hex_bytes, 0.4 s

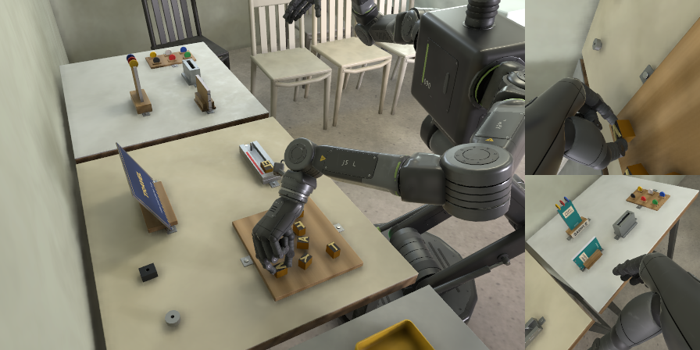R 122 404 1281, -31 66 -68, -77 25 59, 96, tips 15 -12 123, 21 106 124, 4 106 125, -13 107 122, -28 104 102. L 34 657 518, 23 87 -43, 88 0 48, 10, tips 15 -28 124, 15 -64 125, 7 -44 72, -10 -40 64, -21 -39 57. Base. Camera 694, 0 63 78, 100 0 0

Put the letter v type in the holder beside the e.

8037FD8028008008000008008008008008008008008008008008008008008008007DE85A60180F80381AFFF8027F180280180F8018017FD7C78018027D57FF7FF7E1800800800
